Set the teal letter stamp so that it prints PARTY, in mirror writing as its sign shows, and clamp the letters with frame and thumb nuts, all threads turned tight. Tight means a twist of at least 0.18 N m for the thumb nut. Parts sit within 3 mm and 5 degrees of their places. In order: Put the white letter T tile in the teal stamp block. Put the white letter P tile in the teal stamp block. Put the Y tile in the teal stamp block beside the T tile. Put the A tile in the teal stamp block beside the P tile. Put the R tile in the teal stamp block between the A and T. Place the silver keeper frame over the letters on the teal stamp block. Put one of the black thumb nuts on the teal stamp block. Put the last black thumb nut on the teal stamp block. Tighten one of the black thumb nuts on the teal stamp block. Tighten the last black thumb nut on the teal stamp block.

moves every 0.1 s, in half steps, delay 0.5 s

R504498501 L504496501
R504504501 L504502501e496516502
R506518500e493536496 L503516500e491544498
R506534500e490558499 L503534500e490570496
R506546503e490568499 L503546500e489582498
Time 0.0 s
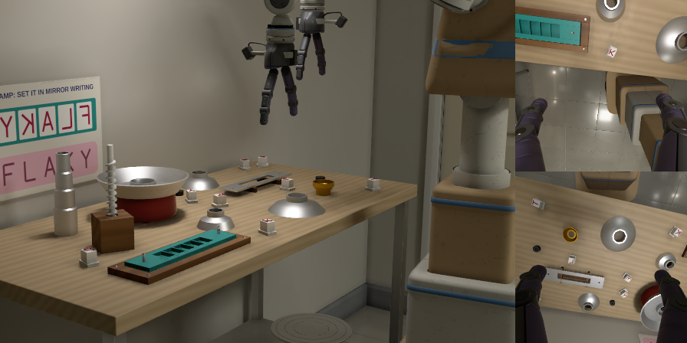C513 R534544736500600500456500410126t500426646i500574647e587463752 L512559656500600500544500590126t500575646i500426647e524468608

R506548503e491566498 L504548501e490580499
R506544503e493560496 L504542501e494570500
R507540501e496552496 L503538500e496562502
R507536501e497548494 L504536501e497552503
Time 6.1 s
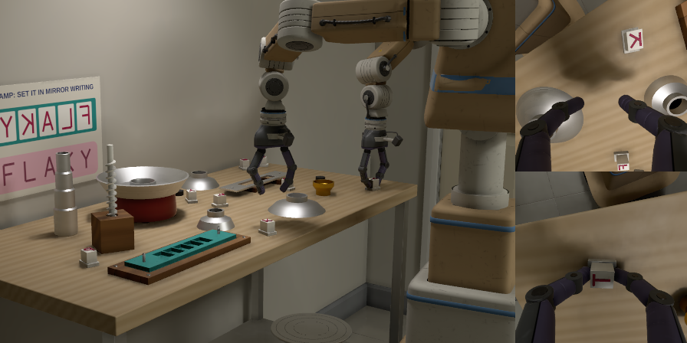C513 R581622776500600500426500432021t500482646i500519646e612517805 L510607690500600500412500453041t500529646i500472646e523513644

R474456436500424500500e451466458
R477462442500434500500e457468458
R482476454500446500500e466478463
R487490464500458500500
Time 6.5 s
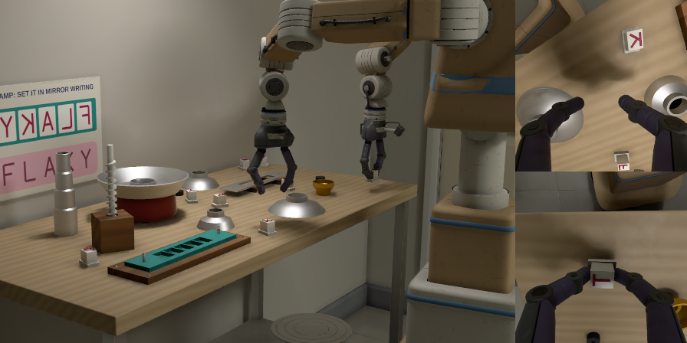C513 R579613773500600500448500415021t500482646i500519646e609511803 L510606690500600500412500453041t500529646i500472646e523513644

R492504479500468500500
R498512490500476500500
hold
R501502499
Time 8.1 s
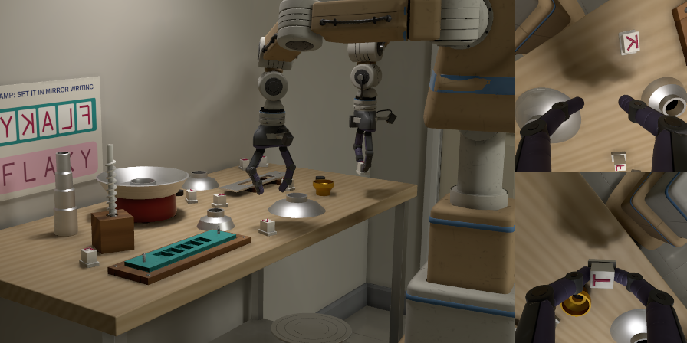C513 R568607755500600500521500402021t500482646i500519646e591506790 L507606687500600500413500451041t500529646i500472646e521513639

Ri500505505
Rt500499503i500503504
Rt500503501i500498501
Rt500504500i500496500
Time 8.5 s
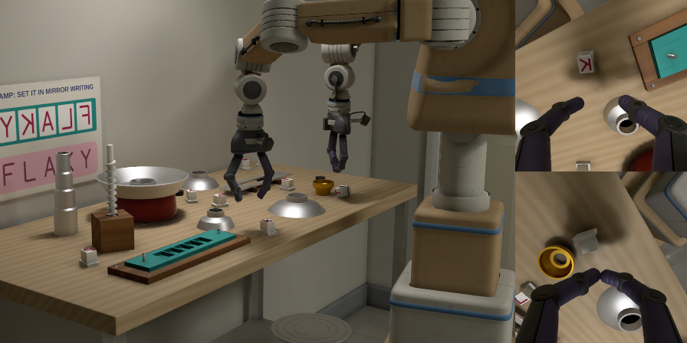C513 R546607741500600500531500405000t500491643i500506641e563506777 L493607667500600500418500442041t500529646i500472646e510513620

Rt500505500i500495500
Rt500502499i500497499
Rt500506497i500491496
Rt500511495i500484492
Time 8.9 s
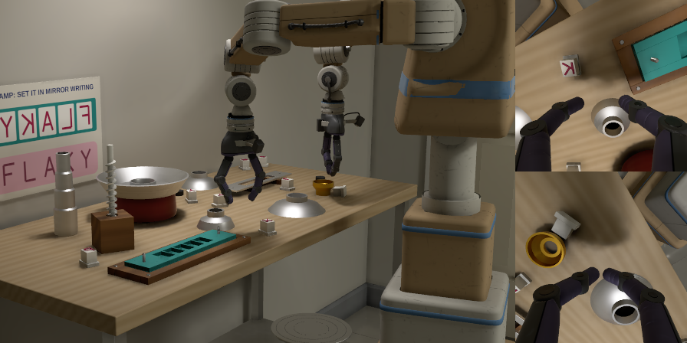C513 R552606744499600499528500404004t500490646i500510647e573506783 L497605671499600499417499444041t500529646i500472646e513512626

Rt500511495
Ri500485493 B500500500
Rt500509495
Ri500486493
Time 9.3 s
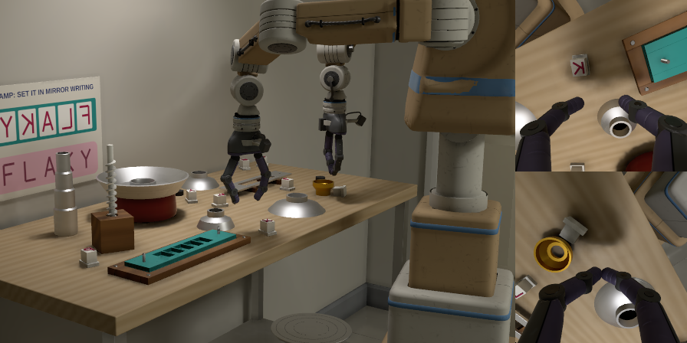C513 R550607743500600500529500404000t500493646i500507647e572506782 L495607670501600500417500444041t500529646i500472646e514513626

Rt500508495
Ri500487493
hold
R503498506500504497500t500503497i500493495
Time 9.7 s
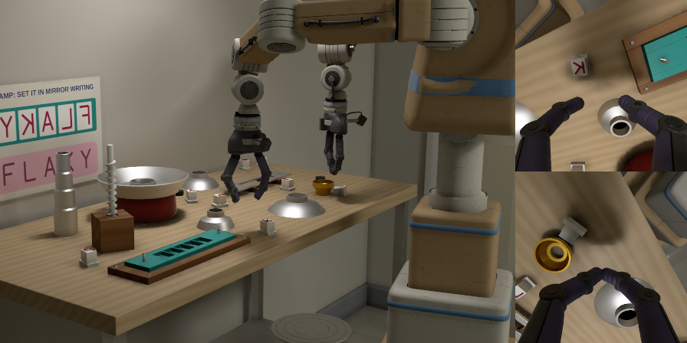C513 R550607744500600500529500404000t500495645i500506646e572506782 L495607671500600500417500444041t500529646i500472646e514513626

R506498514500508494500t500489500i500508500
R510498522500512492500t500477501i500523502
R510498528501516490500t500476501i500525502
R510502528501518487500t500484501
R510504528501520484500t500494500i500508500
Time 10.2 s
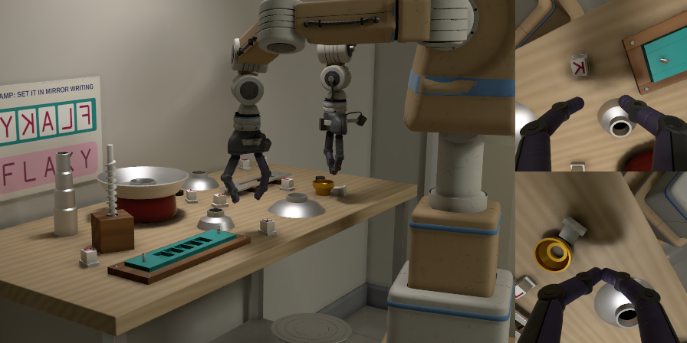C513 R550607744500600500529500404000t500494645i500506646e572506782 L495607671500600500417500444041t500529646i500472646e513513626

R510508528499522483500t500499500
R510510528499524483500t500501500
R508514524501526482500i500499500
R507516520501528482500
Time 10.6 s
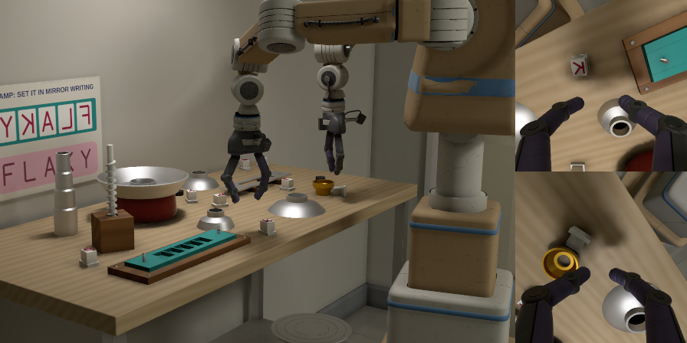C513 R552607749508600499518498402041t500470646i500528647e574506784 L495606671500600500417500444041t500529646i500472646e514513626

R505518515501526482500t500501500
R504522514501526482500
R503524508501526482500t500501501i500499500
R502526507501526482500
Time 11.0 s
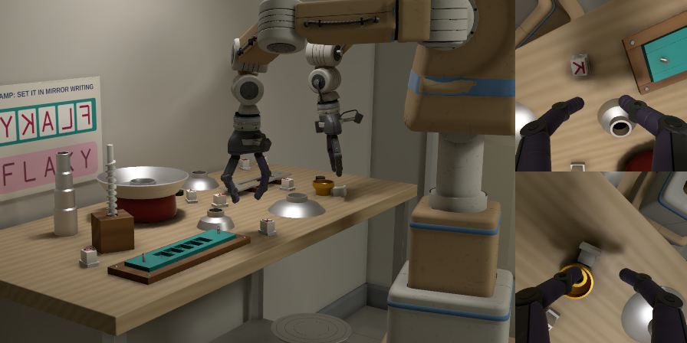C513 R554609755519598497503496400044t500469646i500530647e574509785 L495607671500600500417500444041t500529646i500472646e514513626

R502526504502520486500t500501500
R501524501501514490500
R503522500
R503522500
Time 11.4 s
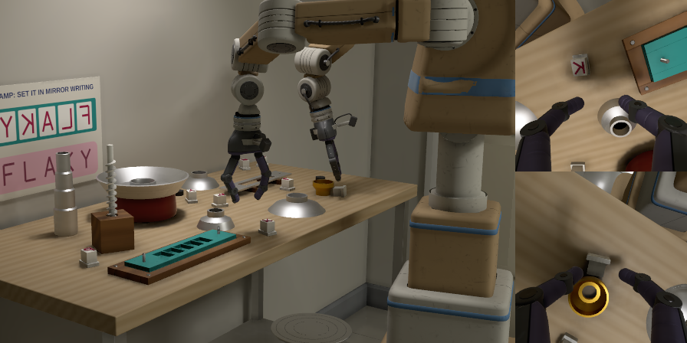C513 R554614758531595492483497402042t500470646i500529647e572515781 L495606671500600500417500444041t500529646i500472646e514513626

R503518500
R504514498t500502500i500497500
R504508498500502500500t500505500i500495500
Ri500495500
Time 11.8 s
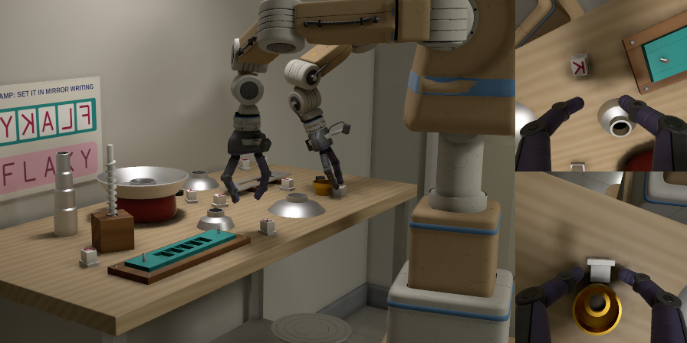C513 R554620759539591487469500405040t500471646i500528647e569521775 L495607671500600500417500444041t500529646i500472646e513513626

Rt500505500i500495500
Rt500505500i500495500
Rt500505500i500495500
Rt500505500i500495500
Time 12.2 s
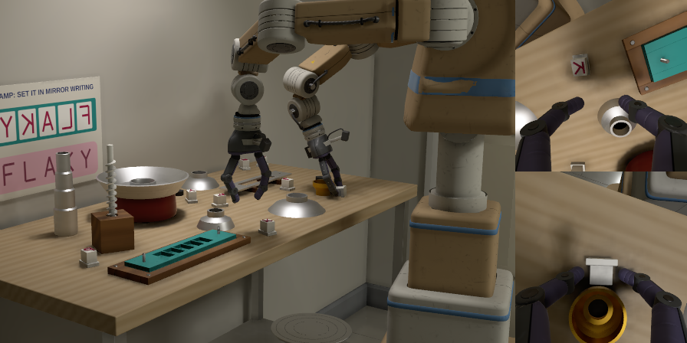C513 R555624759539591487469500405038t500472646i500527647e569524774 L495606671500600500417500444041t500529646i500472646e513513626

Rt500505500i500495500
Rt500503499i500494498
Rt500506497i500488495
Rt500509496i500483493
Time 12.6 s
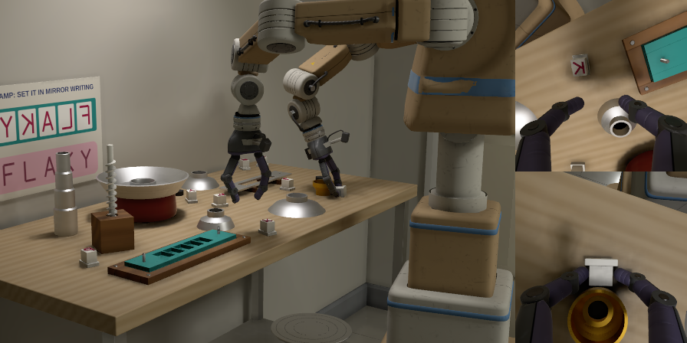C513 R555624759539591487469500405026t500479646i500522647e569524774 L495607671500600500417500444041t500529646i500472646e513513626

Rt500508497i500488496
Rt500504498i500494498
Rt500504499i500495499
hold
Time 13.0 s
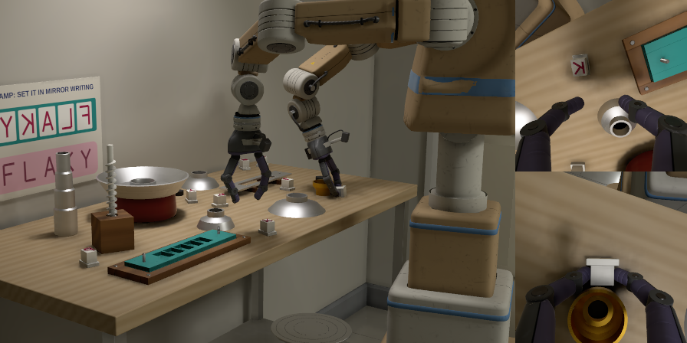C513 R555624759539591487469500405022t500481646i500520647e569524774 L495607671500600500417500444041t500529646i500472646e514513626

hold
Ri500494498
hold
hold
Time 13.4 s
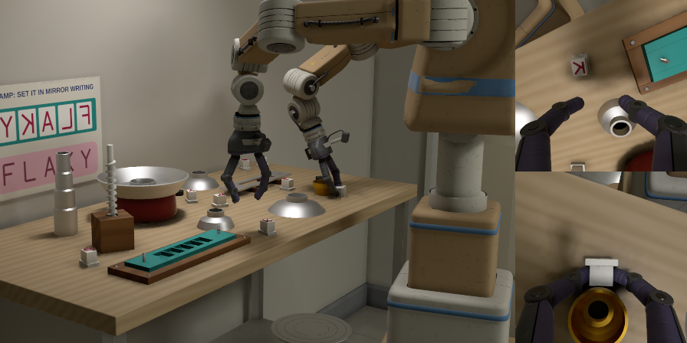C513 R555624759539591487469500405022t500481646i500519646e569524774 L495607671500600500417500444041t500529646i500472646e514513626

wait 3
R511492499503492511500
R518484498507482522500
R521478495509476532500t500505498i500493498e530464559
R522478493508472539500t500504498i500494498e538462559
R525478496505466545500t500505498i500492498
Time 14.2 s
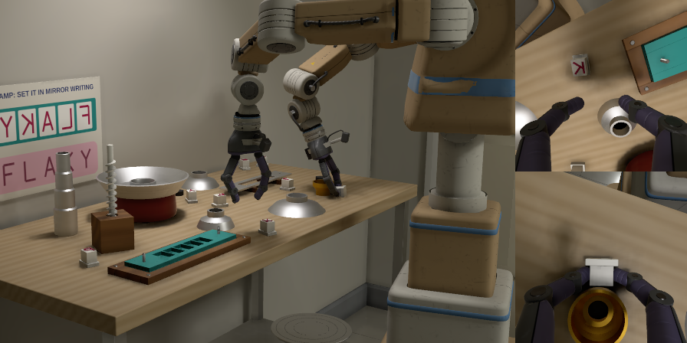C513 R555624759539591488469500405022t500481646i500519646e569524774 L495607671500600500417500444041t500529646i500472646e513513626

R527478500502462551500i500493498
R528484501498460555500t500506498i500492497
R527488503493458558500t500507498i500490497e618524588
R526494504489456557500t500508497i500489496e657544589
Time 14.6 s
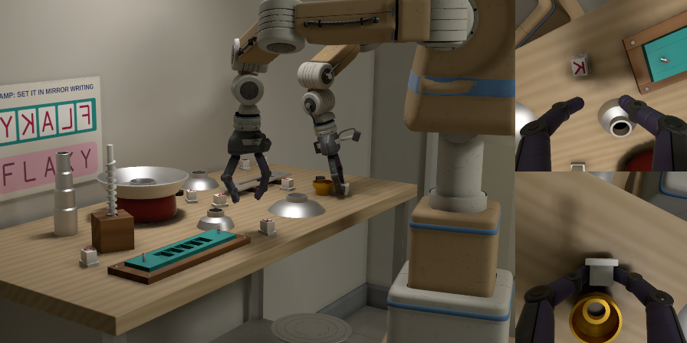C513 R558621758515599498487500401022t500481646i500519646e576517786 L495606671500600500417500444041t500529646i500472646e514513626

R523500507487458556500t500509497i500486495
R519504512483460555500t500510497e688544546
R512508516480462555500i500485495
R506510517480464552500
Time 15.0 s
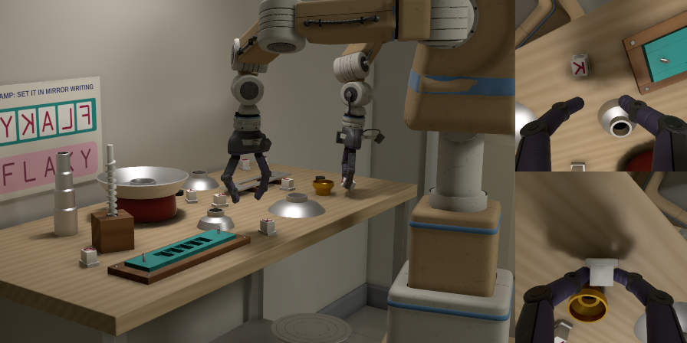C513 R562618759481598496513499401022t500481646i500519646e593517802 L495607671500600500417500444041t500529646i500472646e514513626

R504512514480466546500
R503514508481472536500
R504512504484478526500t500508497i500488496
R504508501491486516500t500503499i500495499e503520494
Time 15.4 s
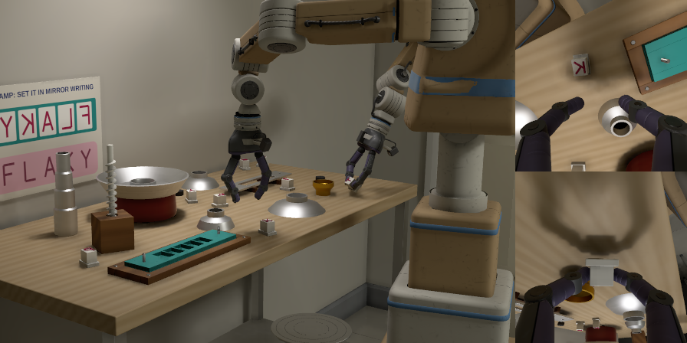C513 R565619760451584475541498409021t500482646i500519646e628525812 L496606671500600500417500444041t500529646i500472646e514513626

Rt500499500i500501500
Rt500497500i500503500
Rt500495500i500505500
Rt500491500i500509500
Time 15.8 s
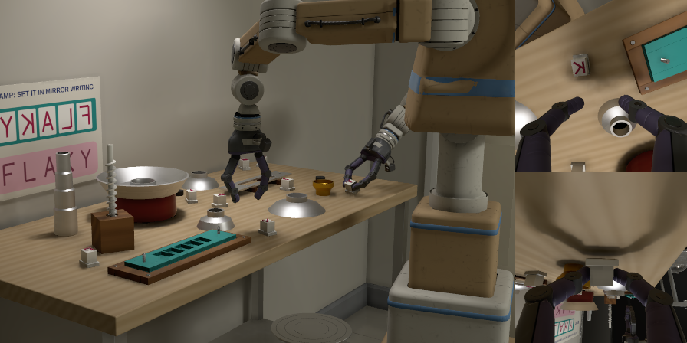C513 R565621762438564454559500419021t500481646i500519646e634529812 L495607671500600500417500444041t500529646i500472646e513513626

Rt500493500i500506500
hold
hold
R500496497509500487500
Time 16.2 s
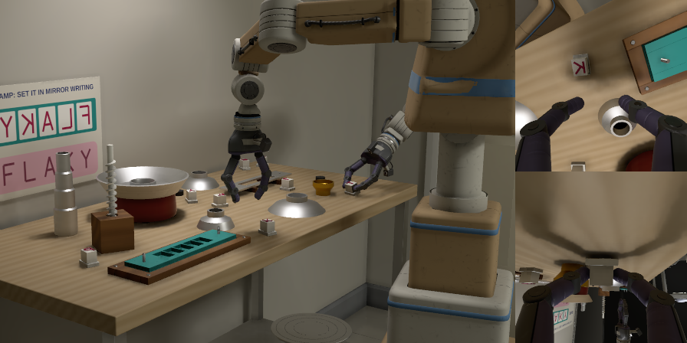C513 R565622762438562452561500421029t500477646i500523647e635530811 L495606671500600500417500444041t500529646i500472646e514513626

R500494494521500471500
R498492493533500454500
R498492493544498443500
R497492494549498437500
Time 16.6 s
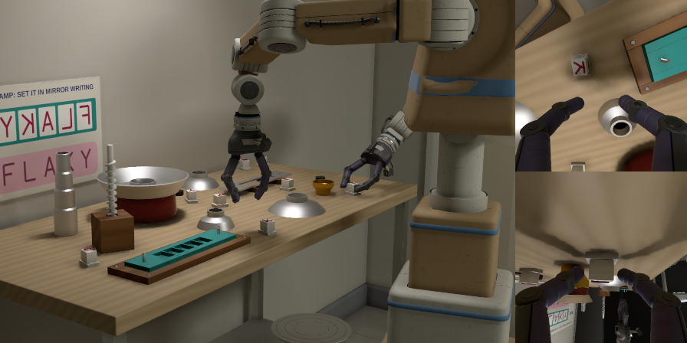C513 R565622762438562452561500421040t500471646i500528647e635530811 L495606671500600500417500444041t500529646i500472646e514513626

R496494499551498438500
R494494500546500447500
R494494500536500457500e355482428
R499494499523500472500
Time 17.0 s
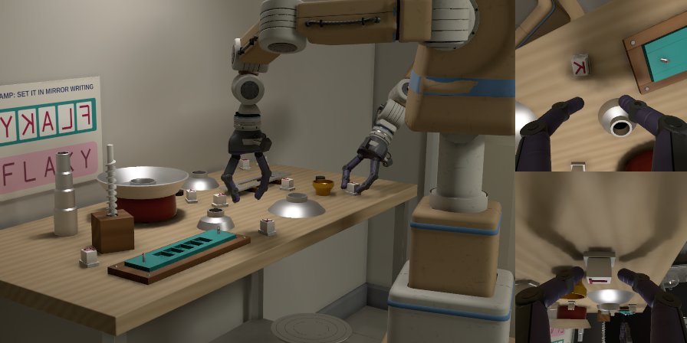C513 R566622761464589471561499421040t500471646i500528647e626525812 L495606671500600500417500444041t500529646i500472646e514513626

hold
hold
R503498500501500499500
R501498499
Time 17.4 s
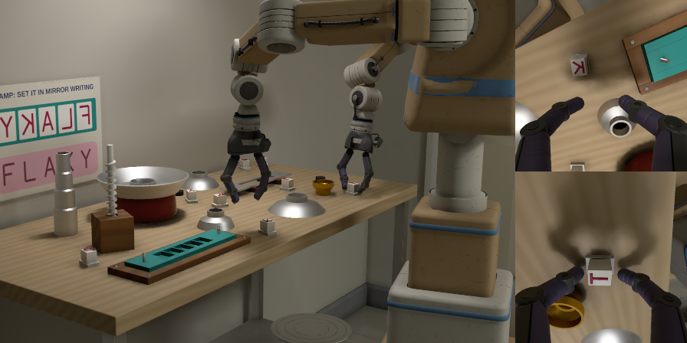C513 R565622762497600497562500421040t500471646i500528647e595522802 L495606671500600500417500444041t500529646i500472646e514513626

Rt500504500i500495500
R501498499t500505500
R503500500503498500500i500495500
Rt500505500i500495500
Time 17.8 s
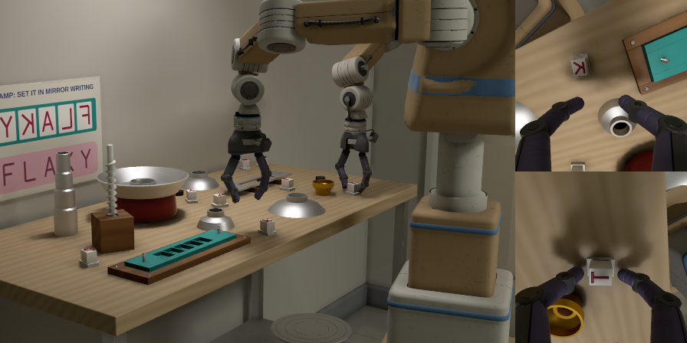C513 R566622762500600499562500421040t500471646i500528647e590521799 L496606671500600500417500444041t500529646i500472646e514513626

Rt500505500i500495500
Ri500495500
Rt500505500i500495500
Rt500502499i500497499
